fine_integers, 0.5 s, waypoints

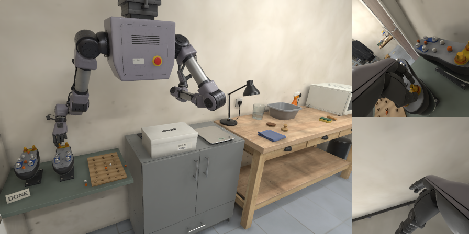R 237 -423 664, 2 -73 68, 82 40 41, 96, tips 15 -12 123, 26 105 124, 5 106 125, -16 106 122, -40 102 103. L 372 430 192, 0 0 -100, 98 -20 0, 11, tips 15 -28 125, 22 -65 125, 5 -43 74, -11 -40 66, -27 -38 59. Base. Camera -971 302 813, 83 -43 -34, -45 -89 3
23677,-42286,66428,7441,4074,-8951,9600,1503,-1206,12306,2592,10543,12444,500,10633,12532,-1610,10619,12174,-3972,10203,10318,37170,42990,19240,-24349,-19817,2,1123,1500,-2791,12453,2206,-6481,12509,500,-4348,7388,-1131,-4012,6585,-2707,-3774,5939,0,0,0

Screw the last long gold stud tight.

23665,-42286,66426,7444,4073,-8953,9600,1499,-1201,12307,2592,10539,12445,500,10631,12533,-1610,10615,12175,-3972,10200,10320,37089,43059,19148,-24386,-19782,26,387,1500,-3391,12453,2205,-6130,12576,500,-4356,7365,-1145,-4037,6527,-2737,-3766,5906,0,-4,1
